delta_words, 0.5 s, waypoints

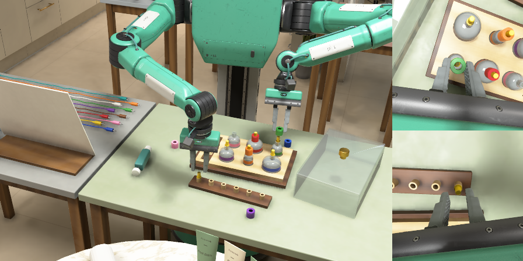R 22 892 1214, 0 100 0, -98 0 18, 25. L 276 834 1349, -7 91 -40, -98 0 19, 23. Base. Camera 959, 1 53 85, 100 -1 0

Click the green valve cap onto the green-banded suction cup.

R left 1 away 1 L left 1 close 13 B500500500
